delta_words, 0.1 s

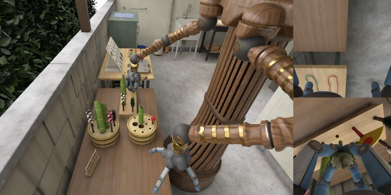R -85 828 1163, -6 99 -13, -91 -10 -40, 11, tips 0 -16 176, 12 0 177, -1 14 175, -14 0 177. L 166 777 410, 0 100 1, 65 0 76, 195, tips 0 136 159, 138 0 162, 0 -138 162, -138 0 162. Base. Camera 1004, 3 62 79, 100 -5 0

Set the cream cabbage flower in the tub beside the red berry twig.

R right 10 up 41 near 19 cw 5 tipright 1 close 11t500506496i484500490m501491495r515500491 L right 0t500500500i500500500m500500500r500500500 B500500500
